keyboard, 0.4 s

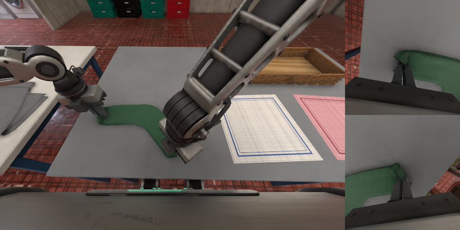R 11 358 118, -6 100 7, 59 9 -80, 4. L -264 357 244, 10 100 1, 99 -10 7, 5. Base. Head 0 56. Camera 1173, 0 83 56, 100 0 0

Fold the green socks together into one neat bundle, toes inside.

R> a3 r11 w3 k1 q1 l1 x3 L> x2
